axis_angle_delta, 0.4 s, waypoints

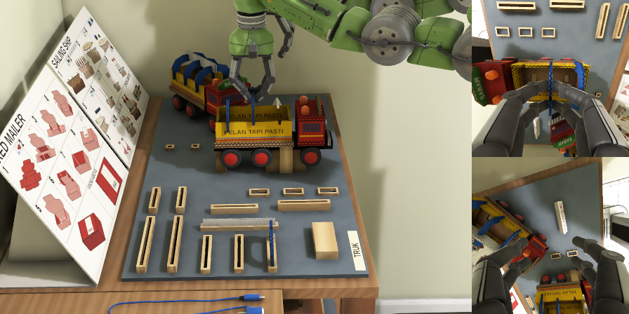R 475 -281 199, 9 0 -100, -97 21 -8, 70, tips 19 -43 147, 18 43 147, -18 43 146, -18 -42 147. L 507 -23 188, 0 -1 -100, 100 -1 0, 0, tips 19 8 146, 18 -8 146, -18 -7 146, -18 8 146. Base. Camera 513 1531 833, 2 -89 -46, -100 -1 -3

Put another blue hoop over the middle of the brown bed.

right position: 0.0 0.0 0.0; gripper: 7.0; thumb: 0.0 0.0 0.0; index: 0.0 0.0 0.0; middle: 0.0 0.0 0.0; ring: 0.0 0.0 0.0
left position: 0.0 -0.1 -0.4; rotation: 0.93 0.37 -0.04 0.6; thumb: 0.0 -1.5 -0.7; index: 0.0 2.0 -1.1; middle: 0.0 2.1 -1.1; ring: 0.0 -2.0 -1.1
base: 0.0 0.0 0.0
